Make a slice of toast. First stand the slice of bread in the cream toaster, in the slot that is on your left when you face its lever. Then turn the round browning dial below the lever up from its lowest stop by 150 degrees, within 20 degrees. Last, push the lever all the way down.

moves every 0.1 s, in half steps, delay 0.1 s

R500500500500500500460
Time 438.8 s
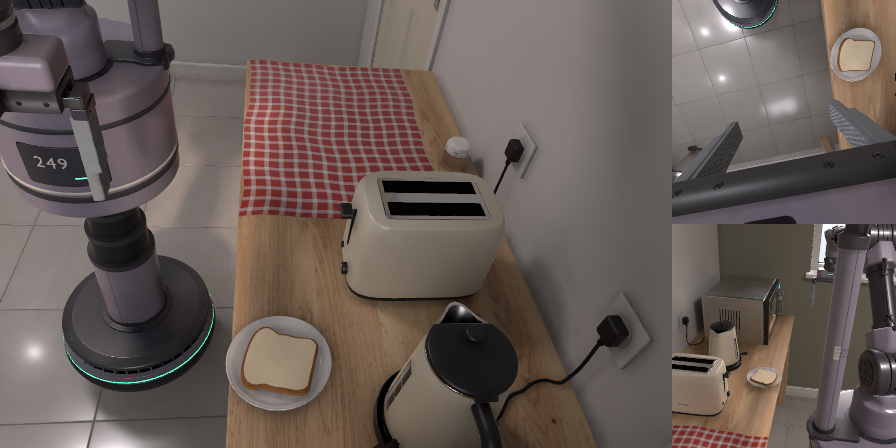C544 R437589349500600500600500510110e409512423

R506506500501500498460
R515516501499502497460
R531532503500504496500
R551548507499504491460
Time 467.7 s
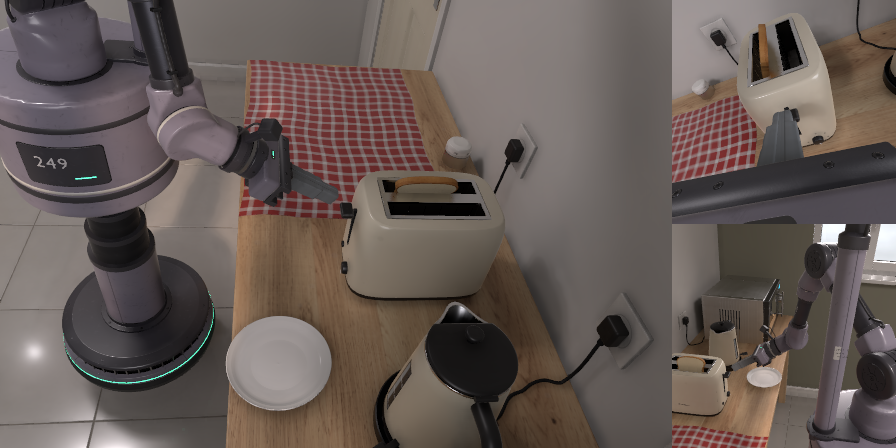C544 R517640414583554516512511401000e439529422

R528532500484502496500
R511550500494500498500
R503556499
R502560501
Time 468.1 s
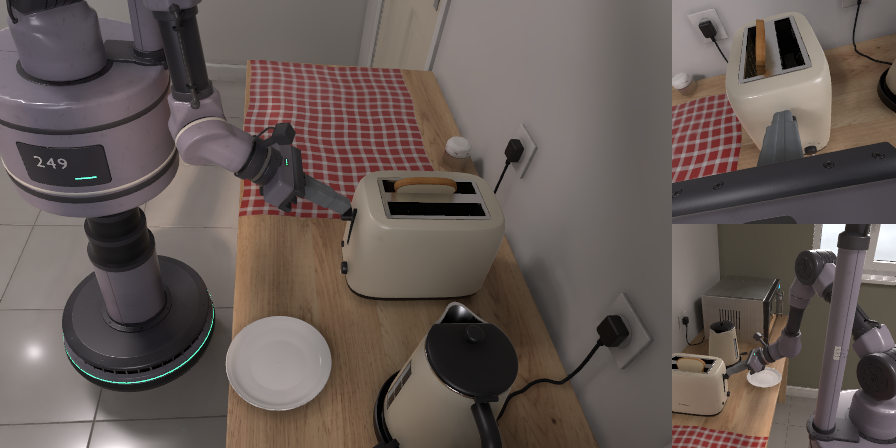C544 R522648414584553510512500401000e446534423

R500560500
R500556500
R500544500
R500532500
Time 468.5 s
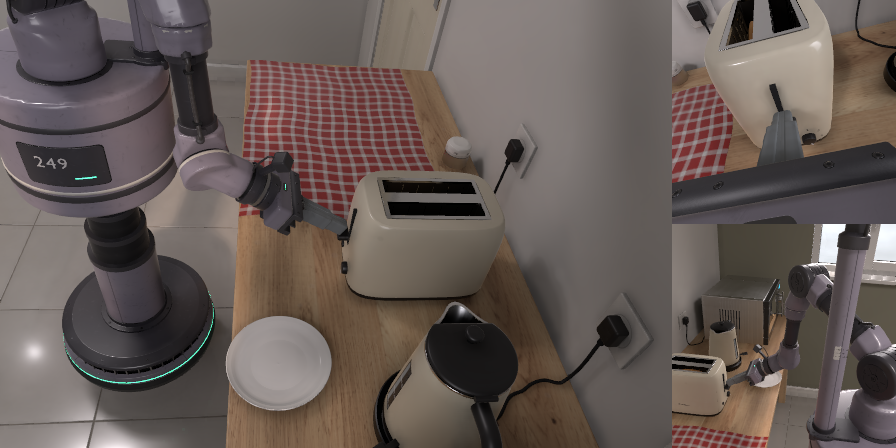C544 R522660414584553510512500401000e451545419

R500520500
R498510499
R498504499
R500502500
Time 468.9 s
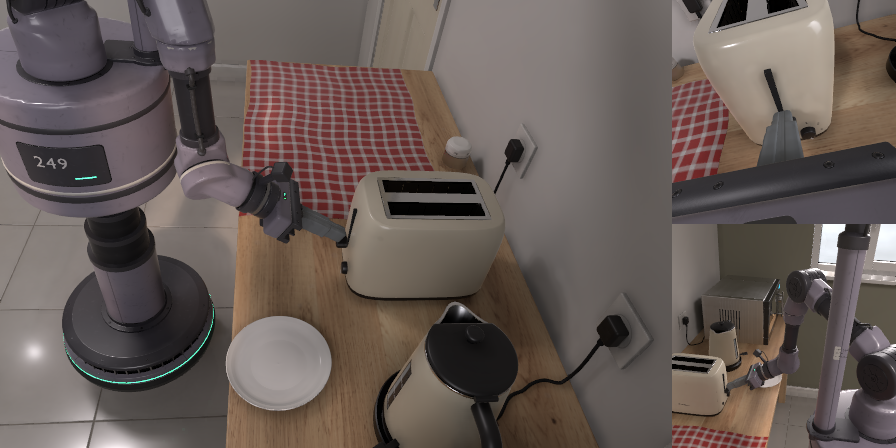C544 R522664414584553510512500401000e452550417

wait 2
R494490500
R487474499500500500540
R474456496500500500540
R461444496500500500540
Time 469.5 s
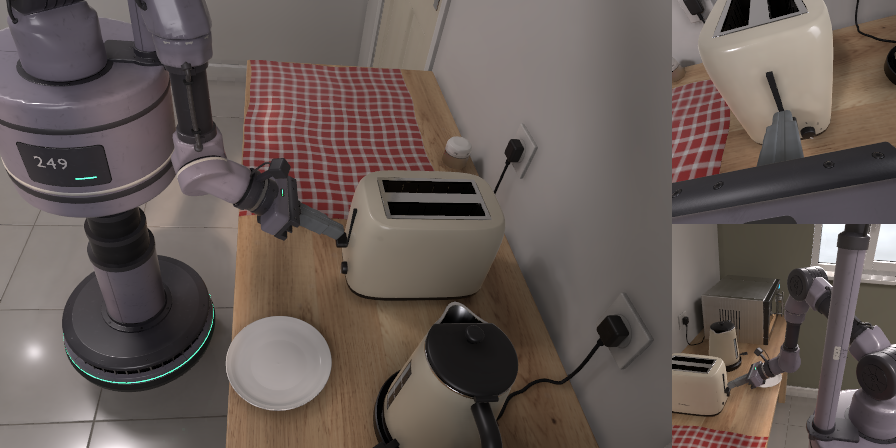C544 R521661414584553510511500401000e451547418

R450438496500500500540
R445436494500500500540
R445438494500500500540
R453446495500498500540
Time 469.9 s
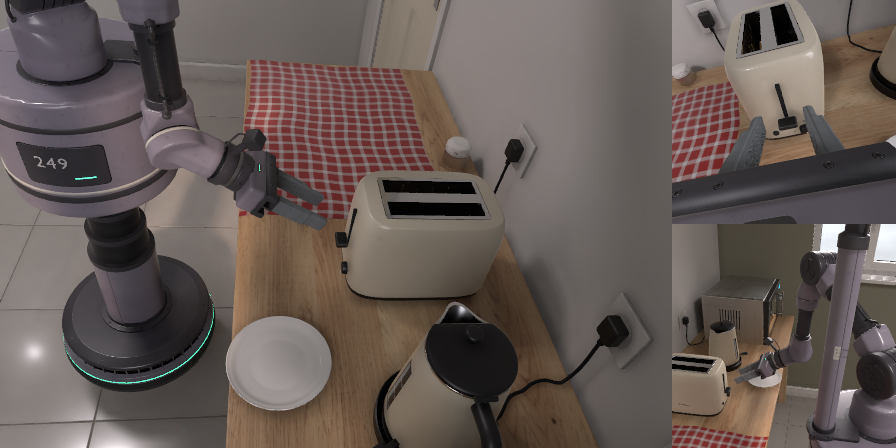C544 R510648413584553509510500401057e441534418

R467462496500498500532
R479478498
R492490499
hold
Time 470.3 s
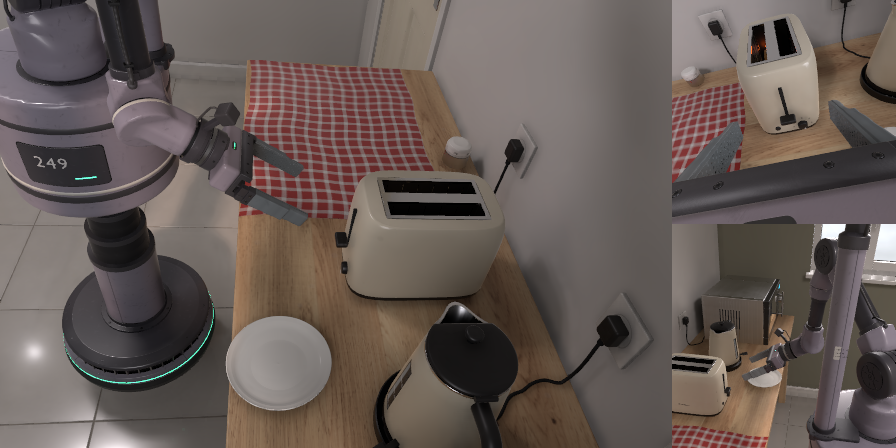C544 R502639412584553509511499401110e433525420

R500500500
hold
hold
hold
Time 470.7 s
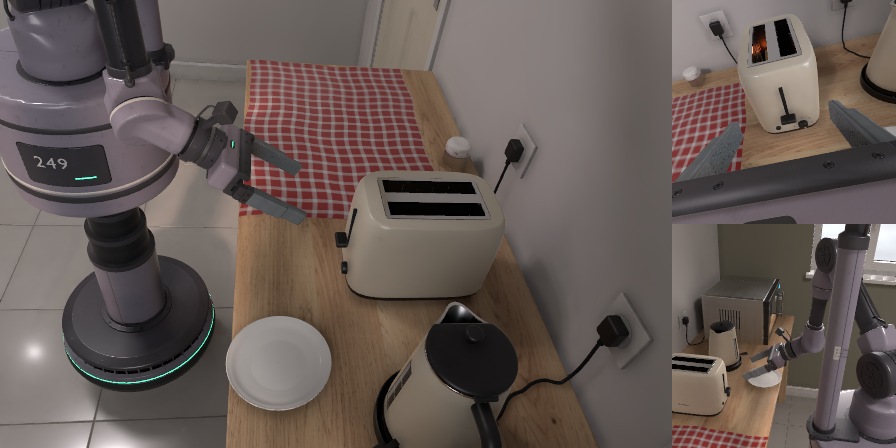C544 R502639412584553509511499401110e432525420

hold
hold
hold
hold
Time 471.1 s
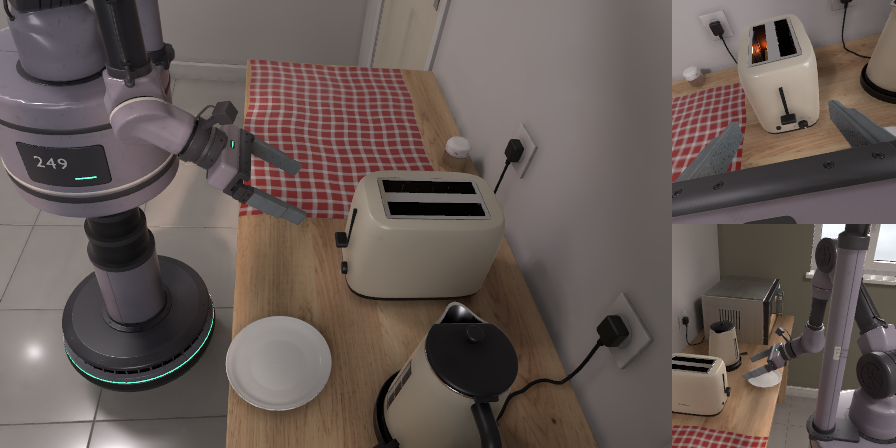C544 R502639412584553509511499401110e432525420

hold
hold
hold
hold
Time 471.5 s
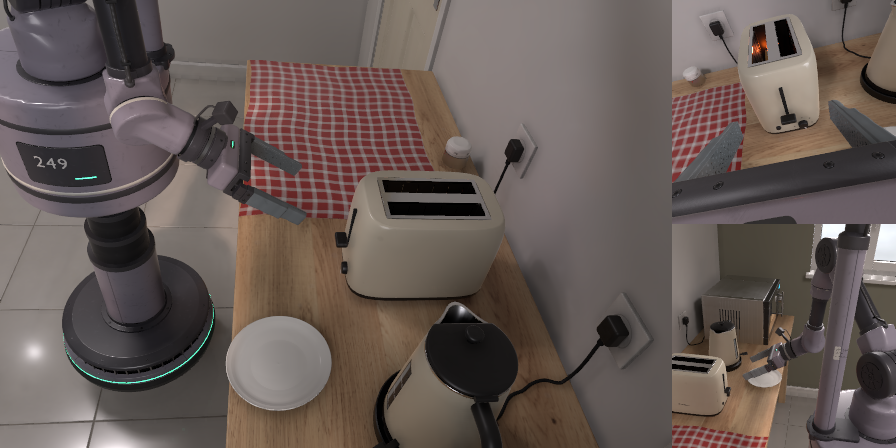C544 R502639412584553509511499401110e432525420

done
